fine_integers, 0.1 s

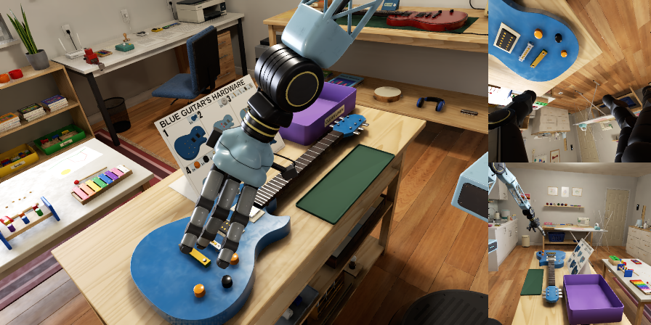R 416 637 282, 23 54 -81, -81 57 15, 125, tips 0 -75 177, 30 124 157, 0 74 178, -30 125 157. Camera -12 812 698, 70 -43 -57, -59 -80 -12
41610,63732,28161,-11452,23481,5583,12534,0,-7505,17659,3035,12449,15664,0,7360,17841,-3034,12451,15660

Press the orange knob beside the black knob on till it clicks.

41612,63743,28140,-11454,23487,5576,14629,0,-8705,17659,3034,12456,15656,0,8460,17841,-3034,12456,15654
